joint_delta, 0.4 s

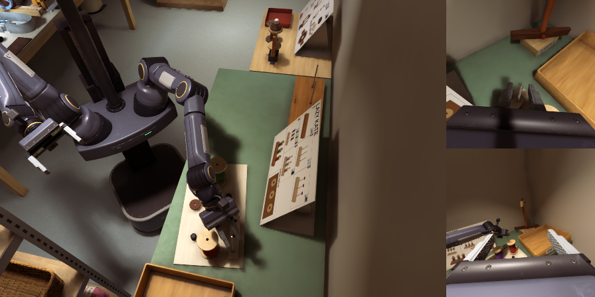R joints 2 -22 -6 135 115 25 42, 432 -220 399, 94 32 -7, 32 -94 -9, 110. L joints -3 72 29 38 106 -42 38, 824 89 147, 72 -1 -70, -1 -100 0, 31. Torso joints 494. Camera 1125 -69 1089, -52 28 -81, 54 84 -6

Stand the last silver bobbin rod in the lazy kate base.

L500510500490498505498500
